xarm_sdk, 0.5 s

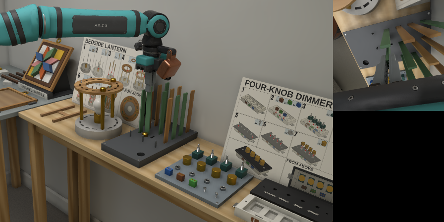R 692 -412 208, 0 1 -100, 98 -18 0, 5. Camera -409 -1043 619, 83 42 -36, 47 -88 7
arm.set_servo_cartesian([691.6, -412.4, 208.2, -179.9, -0.5, 79.6])
arm.set_gripper_position(38)

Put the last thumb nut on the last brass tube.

arm.set_servo_cartesian([638.9, -403.4, 209.1, -179.8, 0.0, 79.6])
arm.set_gripper_position(0)
